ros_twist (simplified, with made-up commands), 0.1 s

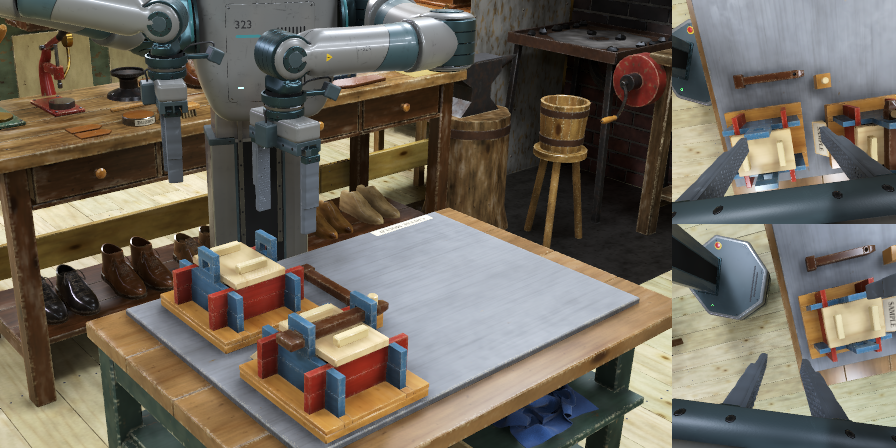R 463 -239 225, -1 0 -100, 100 4 -1, 53. L 637 -75 196, 0 0 -100, 91 41 0, 114. Base. Camera 1962 -328 740, -89 23 -38, 24 97 1

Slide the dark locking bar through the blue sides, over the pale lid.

right_twist: {linear: {x: 0.035, y: 0.263, z: -0.091}, angular: {x: -0.02, y: -0.03, z: -1.36}}
right_gripper: {position: 0.055}
left_twist: {linear: {x: 0.079, y: 0.239, z: -0.003}, angular: {x: 0.00, y: 0.00, z: 0.00}}
left_gripper: {position: 0.114}
cmd_vel: {linear: {x: 0.000, y: 0.000}, angular: {z: 0.00}}
